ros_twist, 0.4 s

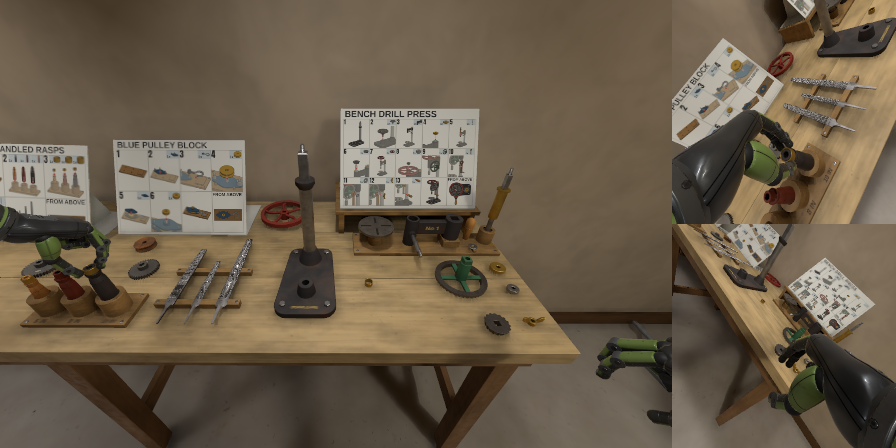R 270 -419 117, 22 12 -97, 84 48 25, 48, tips 15 16 124, 24 78 125, 6 79 125, -10 41 65, -21 39 60. L 505 493 146, 0 -2 -100, -85 52 -1, 20, tips 14 -27 124, 23 -60 126, 6 -63 125, -10 -43 56, -22 -42 51. Base. Camera 108 -1 517, 82 -1 -57, -2 -100 0

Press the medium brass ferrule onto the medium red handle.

right_twist: {linear: {x: 0.000, y: 0.000, z: 0.000}, angular: {x: 0.00, y: 0.00, z: 0.00}}
right_gripper: {position: 0.048}
right_thumb: {thumb_x: 0.000, thumb_y: 0.000, thumb_z: 0.000}
right_index: {index_x: 0.000, index_y: 0.000, index_z: 0.000}
right_middle: {middle_x: 0.000, middle_y: 0.000, middle_z: 0.000}
right_ring: {ring_x: 0.000, ring_y: 0.000, ring_z: 0.000}
right_little: {little_x: 0.000, little_y: 0.000, little_z: 0.000}
left_twist: {linear: {x: 0.000, y: 0.000, z: 0.000}, angular: {x: 0.00, y: 0.00, z: 0.00}}
left_gripper: {position: 0.034}
left_thumb: {thumb_x: 0.002, thumb_y: 0.008, thumb_z: 0.000}
left_index: {index_x: 0.000, index_y: -0.026, index_z: -0.002}
left_middle: {middle_x: 0.000, middle_y: -0.014, middle_z: 0.000}
left_ring: {ring_x: 0.001, ring_y: 0.006, ring_z: 0.013}
left_little: {little_x: 0.002, little_y: 0.009, little_z: 0.013}
cmd_vel: {linear: {x: 0.000, y: 0.000}, angular: {z: 0.000}}
